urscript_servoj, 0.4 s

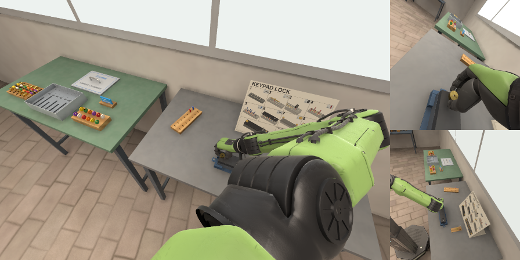R joints -52 70 103 -13 64, 289 -439 77, 3 -5 -100, 100 9 3, 20, tips 16 28 125, 24 63 126, 7 64 125, -10 40 66. Torso joints 888. Base. Head -46 52. Camera 103 -55 786, 43 -45 -78, -72 -70 0
servoj([-0.9032, 1.2138, 1.8046, -0.2186, 1.1146])
rq_move(201)
set_thumb([0.016, 0.028, 0.125])
set_index([0.024, 0.063, 0.126])
set_middle([0.007, 0.064, 0.125])
set_ring([-0.010, 0.040, 0.066])
set_torso([0.888])
set_base([0.000, 0.000, 0.0000])
set_head([-0.7991, 0.8998])

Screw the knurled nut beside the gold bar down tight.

servoj([-0.9021, 1.2103, 1.7790, -0.1503, 1.0150])
rq_move(249)
set_thumb([0.017, 0.045, 0.119])
set_index([0.023, 0.055, 0.122])
set_middle([0.006, 0.058, 0.122])
set_ring([-0.010, 0.040, 0.061])
set_base([0.000, 0.000, -0.0001])
